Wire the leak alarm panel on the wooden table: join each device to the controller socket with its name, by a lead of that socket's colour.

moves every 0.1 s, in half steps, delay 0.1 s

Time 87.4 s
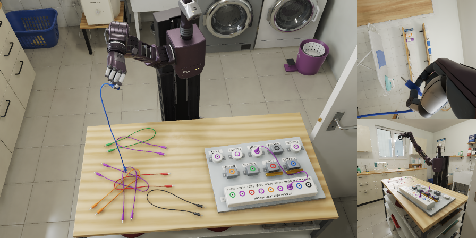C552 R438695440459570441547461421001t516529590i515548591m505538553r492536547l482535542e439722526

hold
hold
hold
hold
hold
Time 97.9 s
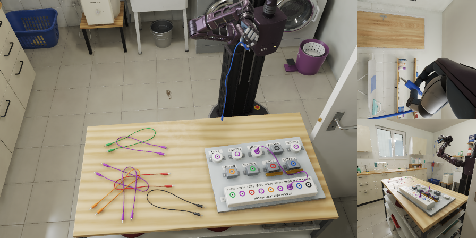C552 R560717515452547426558454433001t516529590i516548592m505538553r492536547l482535542e514744581

hold
hold
hold
hold
hold
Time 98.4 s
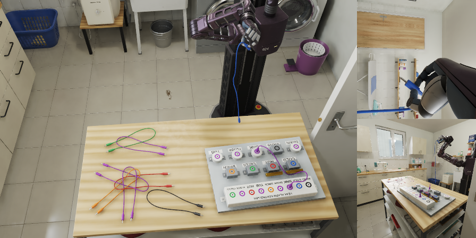C552 R561717515453547426558454433001t516529590i516548592m505538553r492536547l482535542e517744582

hold
hold
hold
hold
R510508496
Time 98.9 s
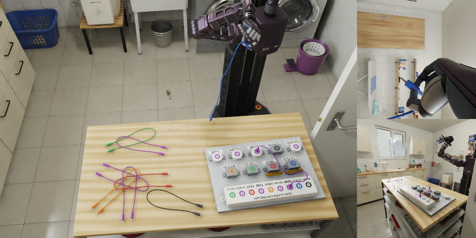C552 R562717515453547426558454433001t516529590i516548592m505538553r492536547l482535542e517743582

R518520491503498501500
R529540482507496500500
R538556474510494501500
R548572464511494503500e510500482
R555582457512494504500
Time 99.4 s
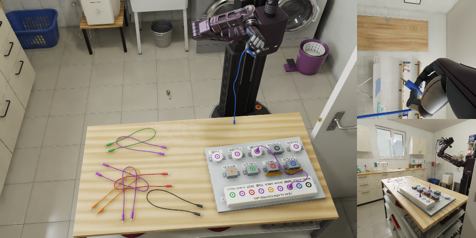C552 R567726511454551427560457433001t516529590i516548592m505538553r492536547l482535542e518744580

R558586450515492505500t500508497i501492495
R561586446516492507500t500507497i501493496
R560584445514492508500t501509496i502491495
R558584446512492509500t501511495i502490494
R558584446514492508500t501512494i502488492e542496458
